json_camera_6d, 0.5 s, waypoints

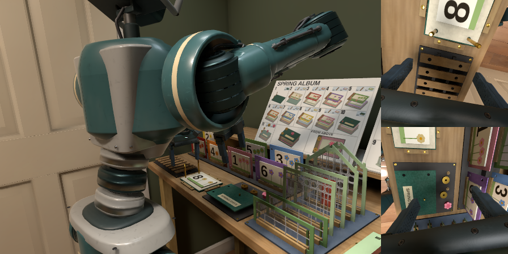R 148 83 832, 25 89 37, 66 -44 61, 94. L -23 144 1071, 7 98 20, -86 16 -49, 110. Base. Camera 409, -7 -98 -20
{"right": {"position": [0.148, 0.083, 0.832], "rotation": [-0.708, -0.088, 0.701, 0.659, -0.439, 0.611], "gripper": 0.094}, "left": {"position": [-0.023, 0.144, 1.071], "rotation": [0.509, 0.143, -0.849, -0.858, 0.162, -0.487], "gripper": 0.110}, "base": [0.000, 0.000, 0.000]}

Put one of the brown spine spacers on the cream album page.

{"right": {"position": [0.149, 0.082, 0.833], "rotation": [-0.707, -0.087, 0.701, 0.659, -0.439, 0.611], "gripper": 0.094}, "left": {"position": [-0.021, 0.178, 1.076], "rotation": [0.502, 0.146, -0.853, -0.862, 0.170, -0.478], "gripper": 0.110}, "base": [0.000, 0.000, 0.000]}
